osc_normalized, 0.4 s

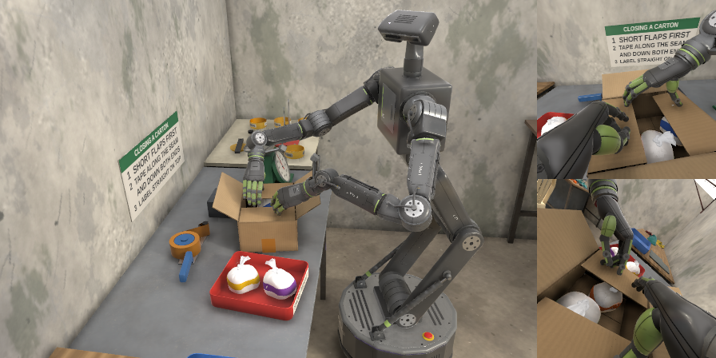R 583 66 136, 2 15 -99, 13 98 15, 96, tips 16 -33 110, 21 123 112, 4 124 114, -12 125 110, -29 121 89. L 495 156 153, 15 -53 -83, -99 -11 -10, 0, tips 18 -60 117, 20 -91 128, 4 -46 122, -12 -72 121, -28 -73 109. Base. Camera 569 1551 959, -1 -89 -45, -100 4 -5

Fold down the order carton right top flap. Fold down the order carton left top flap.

[0.021, 0.066, -0.062, -0.150, 0.018, 0.056, -1.00, -0.006, 0.001, 0.004, 0.000, 0.000, 0.000, 0.000, 0.000, 0.000, 0.000, 0.000, 0.000, 0.000, 0.000, 0.000, 0.001, 0.002, -0.001, 0.000, 0.000, 0.000, 1.00, 0.000, 0.000, 0.000, 0.000, 0.000, 0.000, 0.000, 0.000, 0.000, 0.000, 0.000, 0.000, 0.000, 0.000, 0.000, 0.000, 0.000, 0.000]
